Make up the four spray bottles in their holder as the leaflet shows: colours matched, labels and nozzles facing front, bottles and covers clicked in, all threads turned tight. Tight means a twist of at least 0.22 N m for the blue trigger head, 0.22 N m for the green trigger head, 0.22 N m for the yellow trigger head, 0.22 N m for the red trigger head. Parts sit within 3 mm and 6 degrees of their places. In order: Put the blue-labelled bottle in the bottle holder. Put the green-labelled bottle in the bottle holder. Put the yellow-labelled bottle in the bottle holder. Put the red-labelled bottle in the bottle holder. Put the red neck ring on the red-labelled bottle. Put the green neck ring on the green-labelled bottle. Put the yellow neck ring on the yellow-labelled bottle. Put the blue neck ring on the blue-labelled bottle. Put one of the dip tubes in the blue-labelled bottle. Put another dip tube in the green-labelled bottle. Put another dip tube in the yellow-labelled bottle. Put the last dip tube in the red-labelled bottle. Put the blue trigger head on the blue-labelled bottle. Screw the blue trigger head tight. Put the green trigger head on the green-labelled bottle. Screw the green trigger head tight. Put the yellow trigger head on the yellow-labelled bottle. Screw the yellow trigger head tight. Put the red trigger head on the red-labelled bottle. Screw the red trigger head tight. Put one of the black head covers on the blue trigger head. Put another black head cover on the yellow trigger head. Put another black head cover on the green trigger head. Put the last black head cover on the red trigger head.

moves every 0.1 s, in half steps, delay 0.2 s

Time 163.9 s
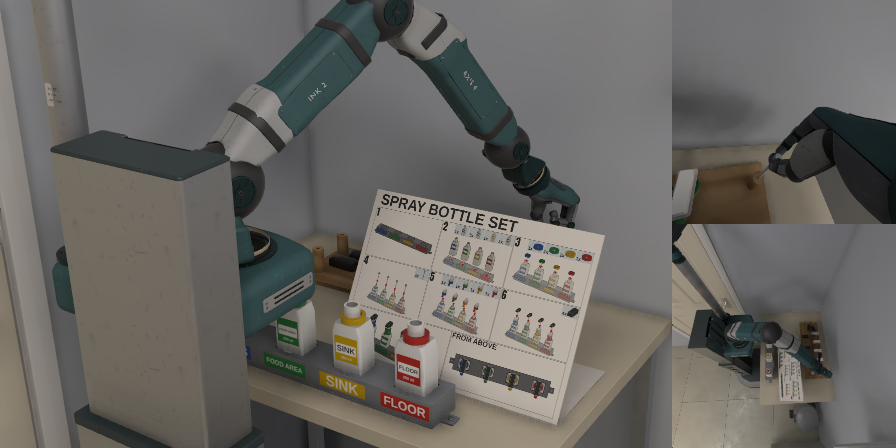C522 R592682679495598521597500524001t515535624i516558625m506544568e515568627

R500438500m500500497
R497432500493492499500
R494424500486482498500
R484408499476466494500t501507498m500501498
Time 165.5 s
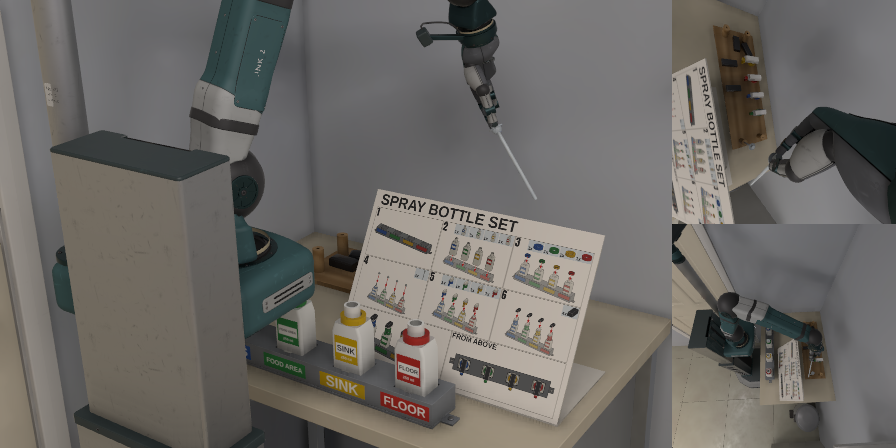C522 R560622659527585455506545589001t515535624i516558625m506545562e479540608

R414500433470428524500
R414508433473428526500
R416512435474430531500
R416518435478432535500
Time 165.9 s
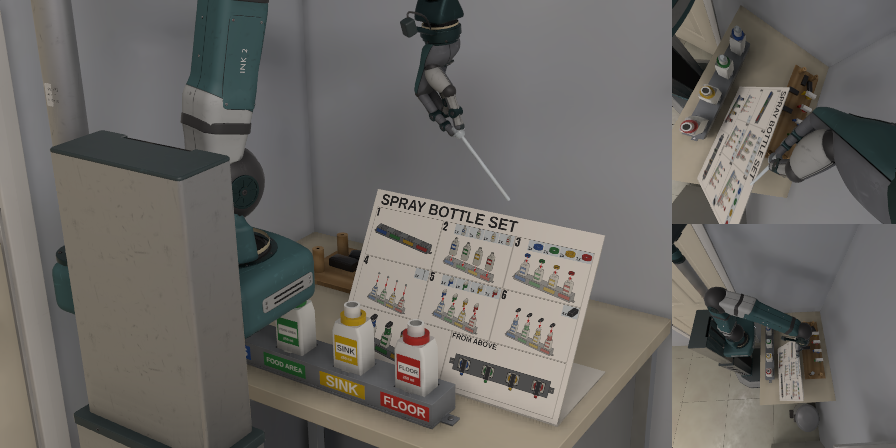C522 R542620645541580455456560566001t515535624i516558625m506545562e469537602

R417524436481434537500
R423530442484438537500
R429532447489444539500
R436532451490450537500
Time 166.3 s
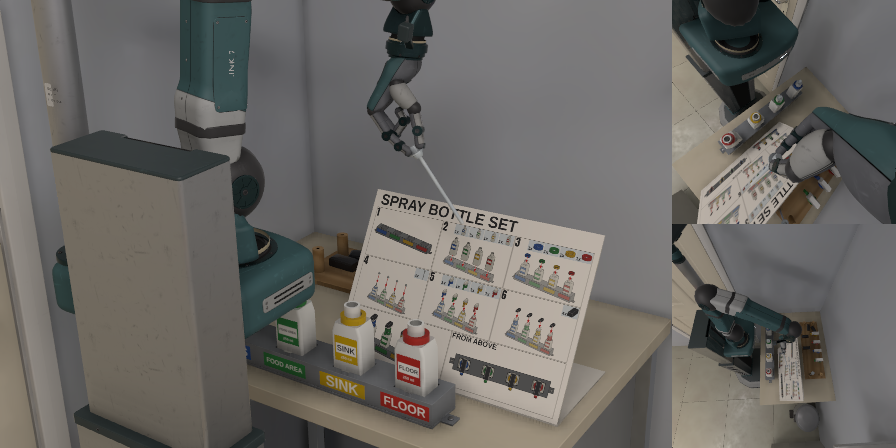C522 R524624633542584465418551526001t515535624i516558625m506545562e461536597

R443532458493456537500
R449534463494460536500
R457534470497464533500
R464532477498470528500
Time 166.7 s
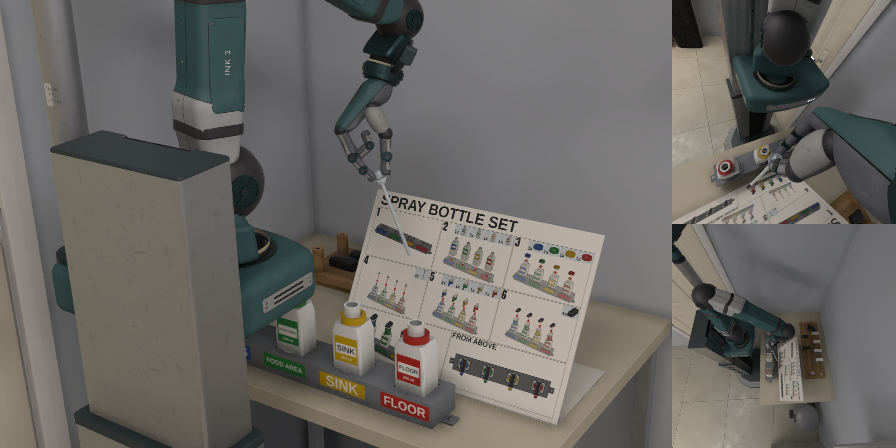C522 R511631624530592474405529492001t515535624i516558625m506545562e459536595

R471530481499474527500
R478526485499478524500
R485524489501484520500
R491522495500490514500
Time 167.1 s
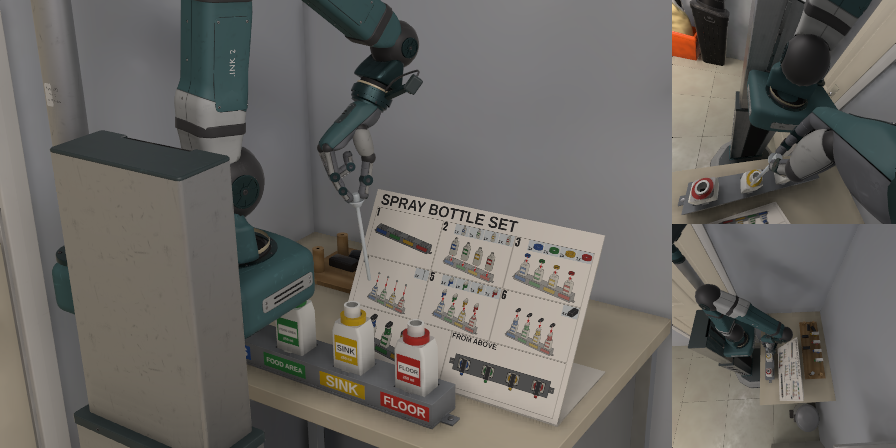C522 R503638619515597479405508471001t515535624i516558625m506545562e462536597

R494518497500494508500
R497512500
R499508499
R499504499500500500500
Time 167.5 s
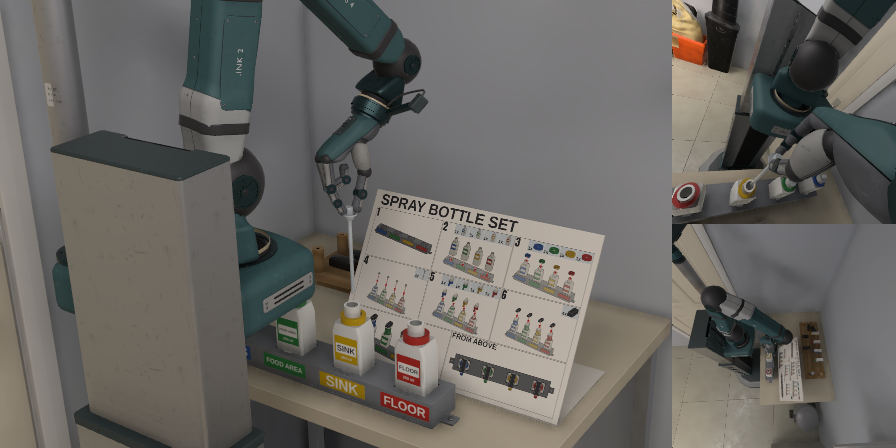C522 R501642618508598480407500464001t515535624i516558625m506545562e466537600

hold
hold
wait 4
R501510499
R501520499
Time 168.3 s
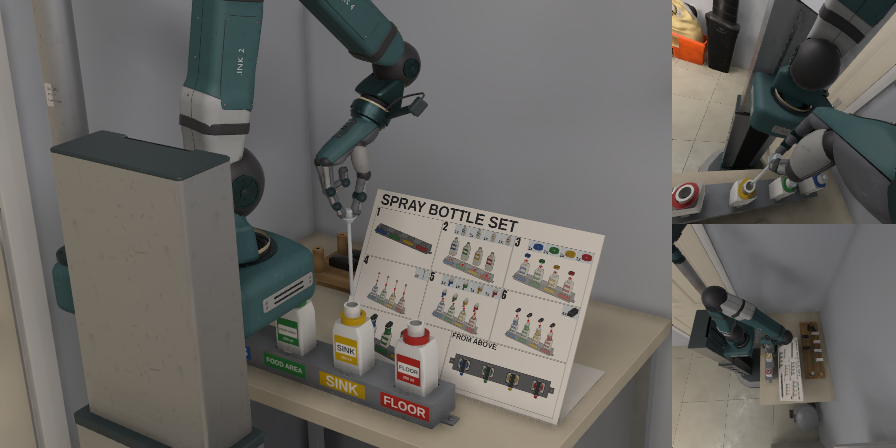C522 R500643618508598480407500464001t515535624i516558625m506545562e466537600

R501528499
R500534500
R500546500
R501558499
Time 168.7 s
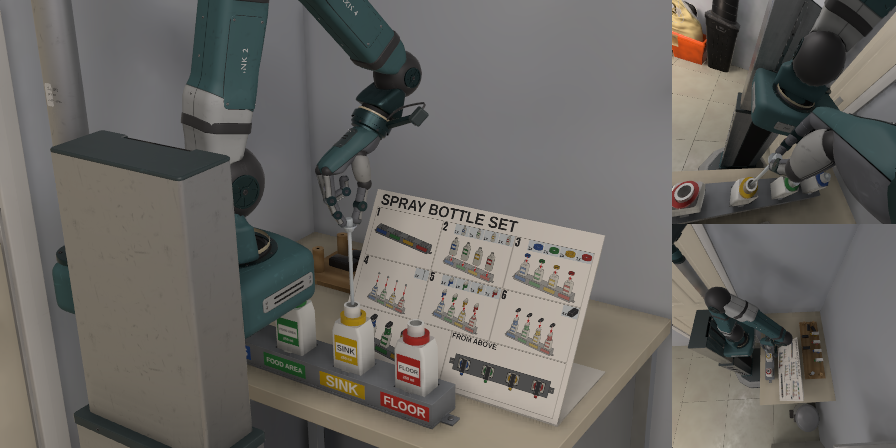C522 R501647618508598480407500464001t515535624i516558625m506545562e469537602

R501570499
R501576499
R500576500
R500574500
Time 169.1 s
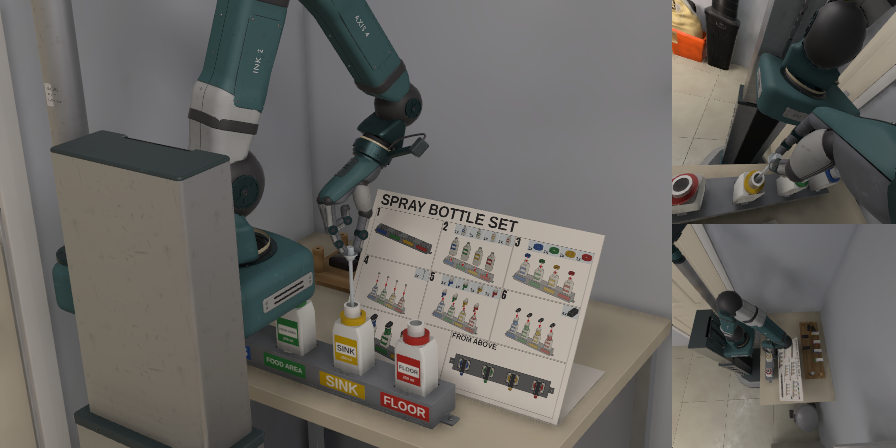C522 R501660618507598479407500464001t515535624i516558625m506545562e477540608

R500562500
R501550499
R501536499
R501524499
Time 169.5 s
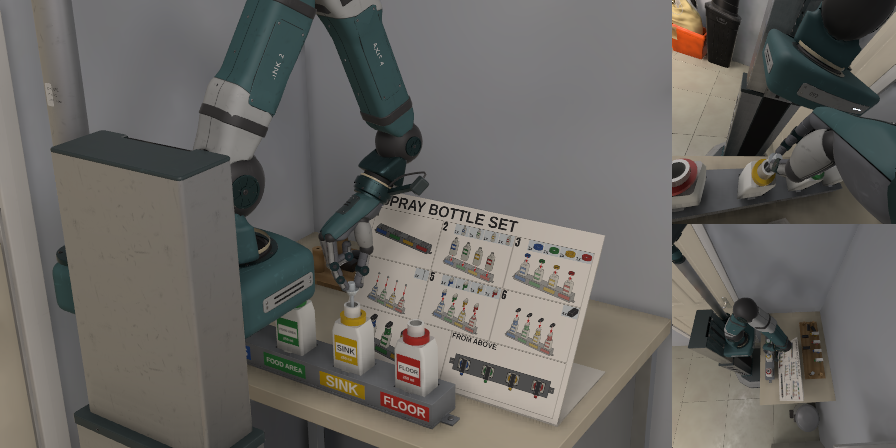C522 R501675618508598479407500464001t515535624i516558625m506545562e488546617

R500514500
R500508500
hold
hold
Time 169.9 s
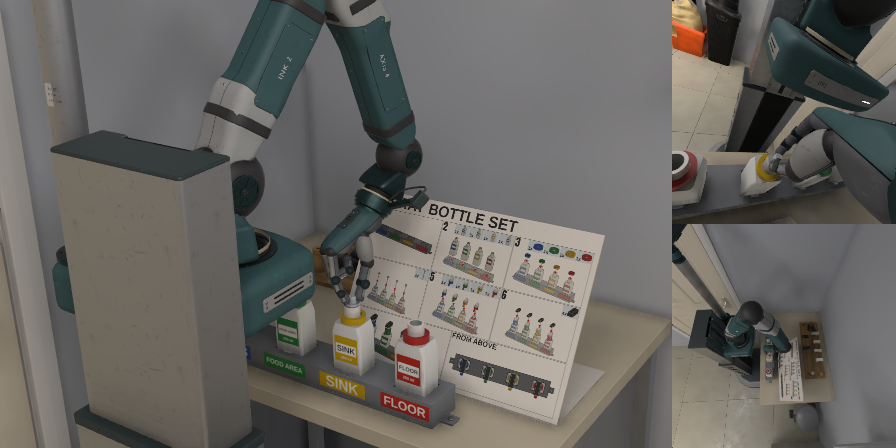C522 R501680618508598480407500464001t515535624i516558625m506545562e493549620

hold
Rt501504499i501496499
Rt499500500i500499500
Rt500498500i500502500
Rt500496500i499504500
Rt500496500i499505500
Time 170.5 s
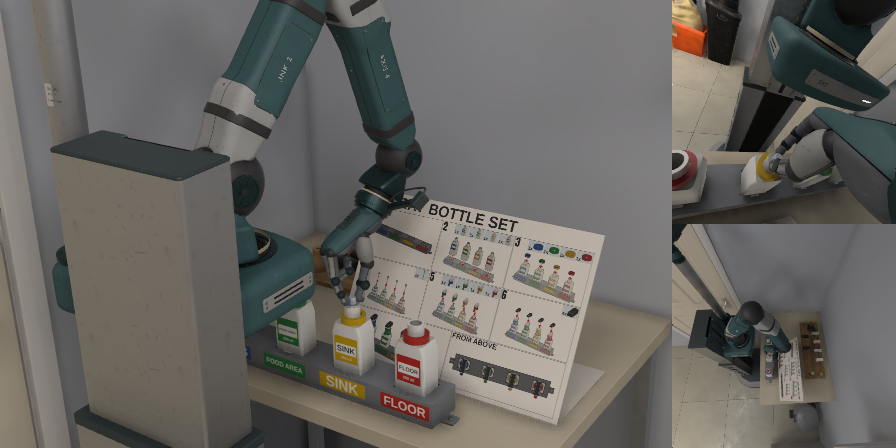C522 R501680618508598480407500464002t515534624i516558626m506545562e493549620

hold
Rm500499505
Rm500499504
Rm500499508
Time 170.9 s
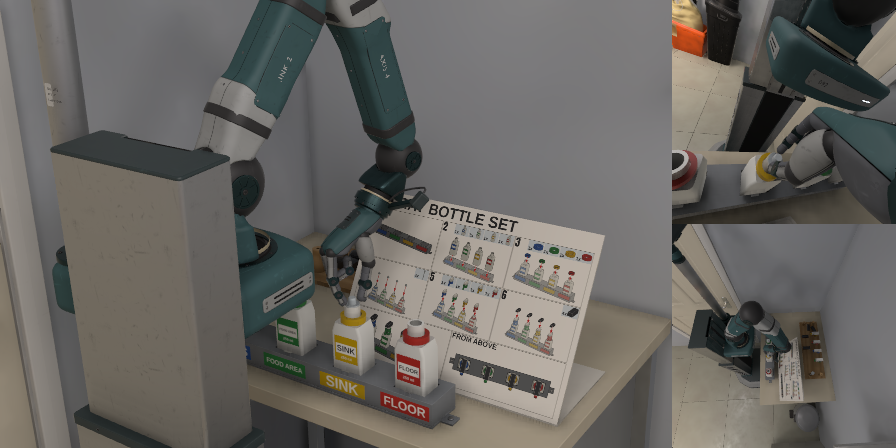C522 R501680618508598480407500464009t515530624i516563626m506545562e493549620

Rm500500504
Rt500497500i500503500
R500498500m500500502
R500486500499502499500t500497500m500500502
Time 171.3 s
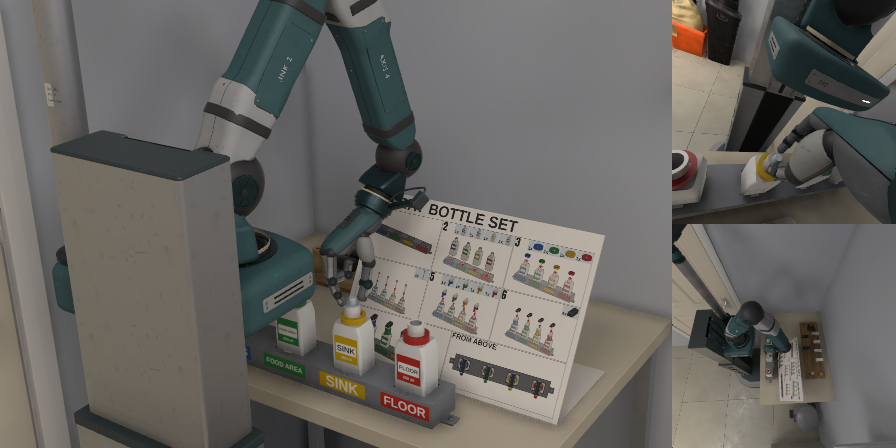C522 R501680618508598480407500464009t515530624i515564626m507543569e493549620

R500466500496506496500m500500502
R506450505488520486500m500500502
R516444515478540474500m500500502
R526444525469556466500m500500502
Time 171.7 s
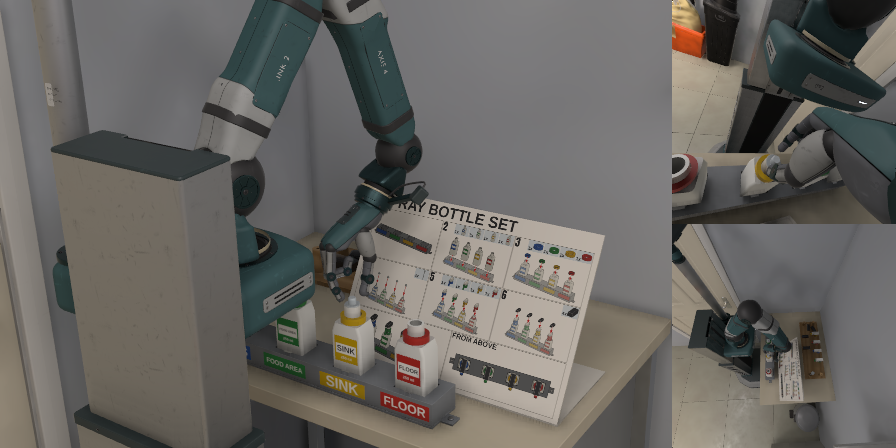C522 R501677618509597478406501466013t515527624i515567626m507543571e490547619

R535446533466566463500
R544450535465570462500
R549454538466574463500
R552458538466578463500
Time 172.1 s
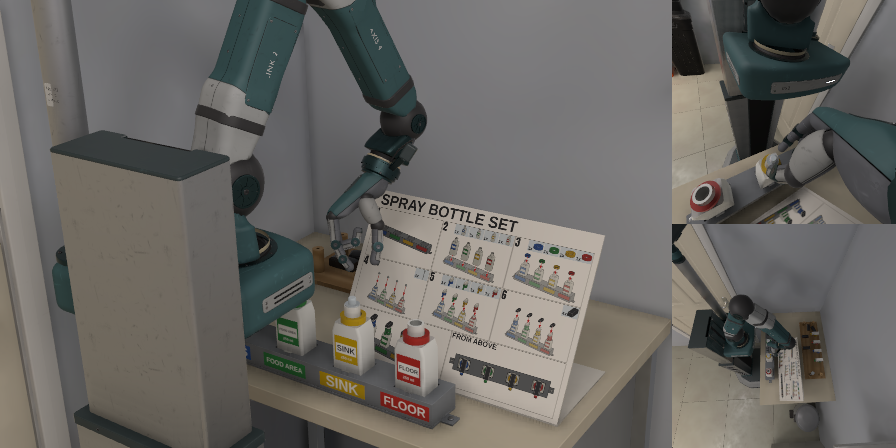C522 R506664622517587454402519499014t515526624i515567626m507543573e484544616

R554462536466580463500
R555466535468582464500
R556468534466584466500
R556470534468586467500
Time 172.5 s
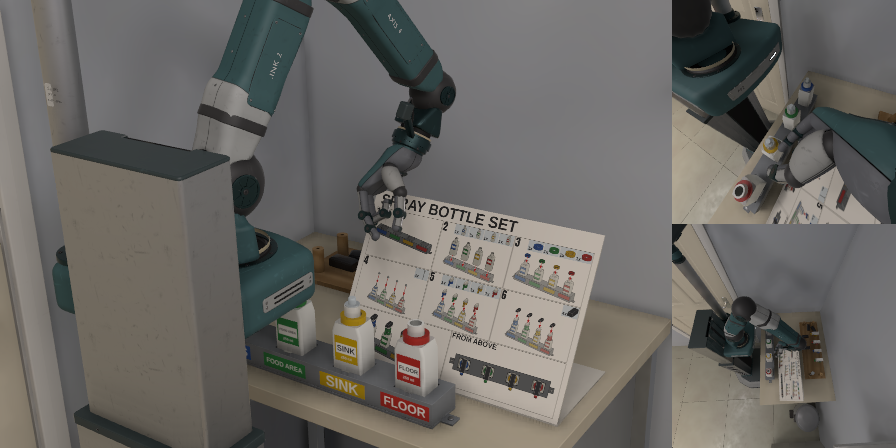C522 R517654628504569427423549541014t515526624i515567626m507543574e488545617

R556472531466586469500
R556474528465588470500
R556478528465588473500
R555482527465588473500
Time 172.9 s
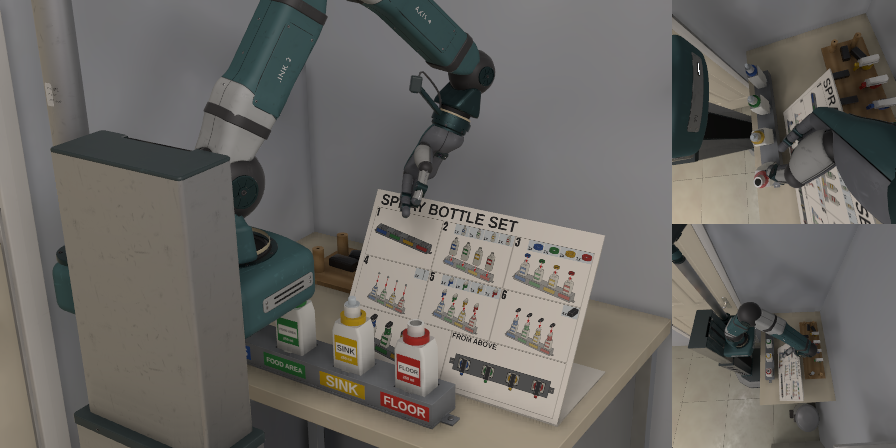C522 R528647635470552420471575560014t515526624i515567626m507543574e494549618

R553484522464588474500
R552484521465588476500
R550488520464586477500
R547492520463586479500
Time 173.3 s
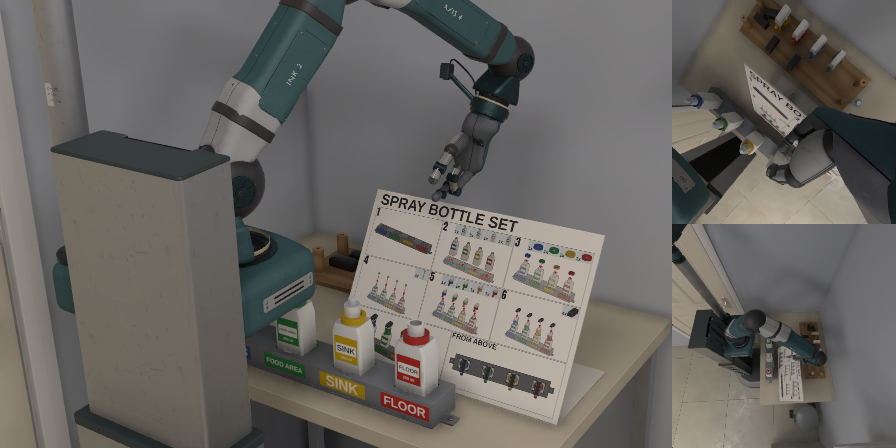C522 R538643640432542441521589539014t515526624i515567626m507543574e502553619

R546494518461586480500
R544498517461584480500
R543502516461582480500
R542506517460582482500
